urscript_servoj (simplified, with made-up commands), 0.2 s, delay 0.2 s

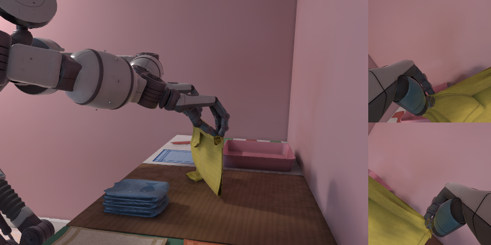R joints -53 137 77 106 22 -35 78, 869 -22 216, 46 26 -85, 75 40 53, 0, tips 22 54 151, 30 66 153, 6 68 154. L joints 127 50 -101 128 22 -103 103, 743 217 239, 46 25 -85, -75 -40 -52, 0, tips 22 -52 151, 30 -71 154, 6 -70 153. Torso joints 359. Base. Camera 1054 -1128 401, -25 96 -14, 97 26 3
right: servoj([-0.9326, 2.3891, 1.3498, 1.8533, 0.3912, -0.6041, 1.3565])
right: rq_move(255)
right: set_thumb([0.022, 0.054, 0.151])
right: set_index([0.030, 0.066, 0.153])
right: set_middle([0.006, 0.068, 0.154])
left: servoj([2.2250, 0.8698, -1.7557, 2.2414, 0.3902, -1.7946, 1.7940])
left: rq_move(255)
left: set_thumb([0.022, -0.052, 0.151])
left: set_index([0.030, -0.071, 0.154])
left: set_middle([0.006, -0.070, 0.153])
set_torso([0.359])
set_base([0.000, 0.000, 0.0000])

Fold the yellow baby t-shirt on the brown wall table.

right: servoj([-0.9778, 2.4326, 1.3228, 1.7859, 0.1988, -0.5649, 1.5100])
right: set_thumb([0.024, 0.071, 0.144])
right: set_index([0.029, 0.054, 0.148])
right: set_middle([0.006, 0.063, 0.151])
left: servoj([2.1839, 0.8679, -1.8044, 2.1913, 0.2822, -1.7481, 1.8211])
left: rq_move(254)
left: set_thumb([0.024, -0.067, 0.145])
left: set_index([0.029, -0.058, 0.149])
left: set_middle([0.006, -0.065, 0.151])
set_torso([0.360])
